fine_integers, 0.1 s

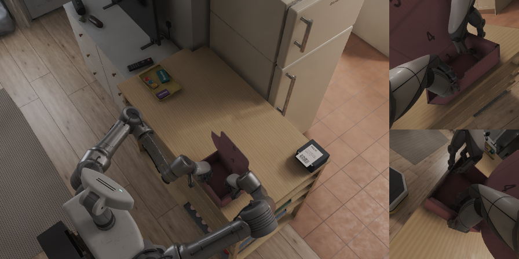R 605 -84 865, -1 -20 -98, 7 98 -21, 26, tips 15 31 133, 25 73 135, 7 74 134, -11 44 67. L 539 56 878, -4 0 -100, -98 20 4, 0, tips 17 -43 134, 27 -56 135, 6 -54 134, -11 -47 60. Base. Camera 29 -564 2549, 33 44 -84, 78 -63 -2
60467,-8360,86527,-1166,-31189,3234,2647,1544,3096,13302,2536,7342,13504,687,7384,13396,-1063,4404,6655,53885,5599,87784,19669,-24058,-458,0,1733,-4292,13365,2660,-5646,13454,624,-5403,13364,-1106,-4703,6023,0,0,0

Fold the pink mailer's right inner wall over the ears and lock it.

60596,-8578,86536,-1151,-31176,3266,635,1243,4340,12999,2438,6542,13294,687,6739,13297,-1063,4404,6594,53821,5769,86700,19638,-24032,-628,0,2333,-8492,10865,2019,-3668,12483,485,-3592,12259,-1105,-4710,6026,3,14,-2
